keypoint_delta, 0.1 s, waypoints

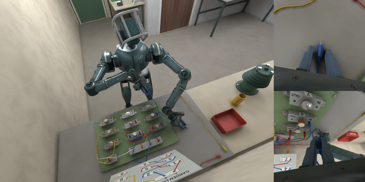R 12 796 564, 53 75 -39, 59 0 81, 12. L 296 989 354, 67 65 -36, -46 0 -89, 27. Base. Camera 1005, -7 80 59, 100 9 0

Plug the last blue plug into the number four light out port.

R501499498506501512492501492 L500506502500500500500500500 B500500500
